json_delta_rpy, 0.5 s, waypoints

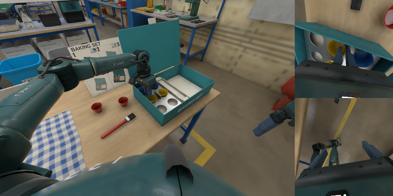R 321 -330 204, 1 0 -100, 0 -100 0, 110. L 530 93 78, -12 -21 -97, 62 75 -24, 13. Base. Head 12 46. Camera 108 16 500, 68 14 -72, 20 -98 0

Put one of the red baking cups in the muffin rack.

{"right": {"position": {"x": 0.4, "y": 0.3, "z": 0.3}}, "left": {"position": {"x": -1.8, "y": 3.5, "z": 58.1}, "rotation": {"roll": -0.2, "pitch": -0.3, "yaw": -0.1}, "grip": 0.14}, "base": {"forward": -0.4, "left": 0.3, "turn_left": 0.0}}
